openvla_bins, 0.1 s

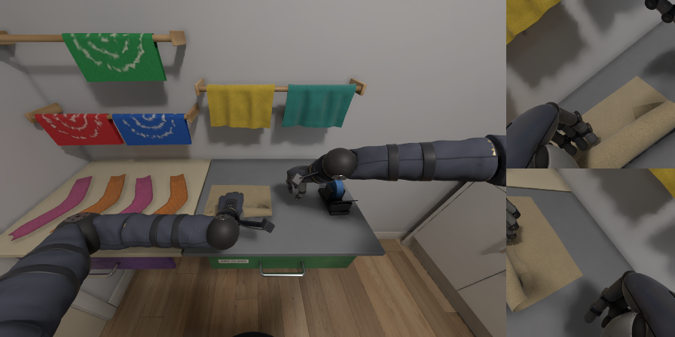R 139 85 577, 0 78 63, -42 -57 70, 9, tips 15 29 125, 15 63 126, 7 44 74, -10 40 66, -22 39 59. L -50 150 592, 0 52 86, 0 86 -52, 42, tips 15 -18 124, 21 -76 125, 4 -76 125, -13 -76 122, -28 -78 110. Base. Head 0 39. Camera 1315, 0 -78 -63

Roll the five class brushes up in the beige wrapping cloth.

128 128 128 128 128 128 25 128 128 128 128 128 128 128 128 128 128 128 128 128 128 128 128 128 129 126 128 128 113 128 128 128 128 128 128 128 128 128 128 128 128 128 128 128 128 128 128 128 128
